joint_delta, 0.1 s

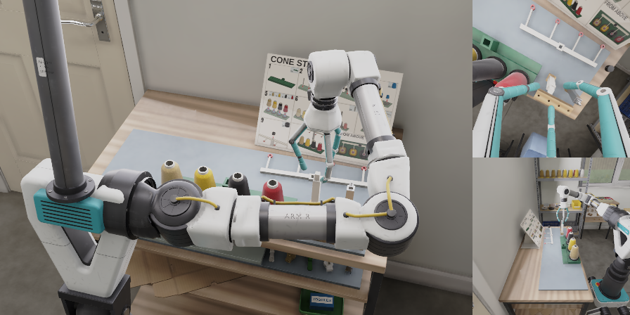R joints 120 87 -88 109 -83 109 -65, 427 -429 167, 0 0 -100, -4 -100 0, 57, tips 0 -34 200, 31 18 199, -30 18 200. Torso joints 198. Base. Camera -555 -522 1103, 70 22 -68, 26 -96 -4

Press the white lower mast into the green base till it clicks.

R480511490510489472501491t500506500i496497500m505497500 B500500500
